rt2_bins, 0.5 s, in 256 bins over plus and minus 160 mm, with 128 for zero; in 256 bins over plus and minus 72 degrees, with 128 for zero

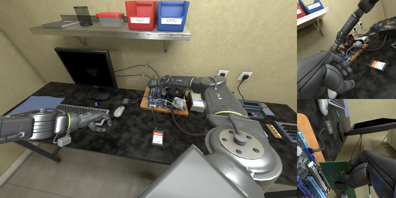R 650 -470 121, 53 -31 -79, 67 72 16, 0, tips 12 35 103, 20 42 105, 5 43 105, -8 36 47, -18 35 43. L 418 -43 249, -17 -29 -94, -31 92 -23, 17, tips 13 -25 104, 20 -54 105, 6 -55 105, -8 -34 56, -18 -33 50. Camera 120 -51 644, 58 -43 -70, -59 -80 0

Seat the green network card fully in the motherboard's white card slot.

0 127 128 120 126 126 126 255 128 128 128 128 128 128 128 128 128 128 128 128 128 128 128 128 128 128 128 128 128 202 128 128 128 128 128 128 128 128 128 128 128 128 128 128 128
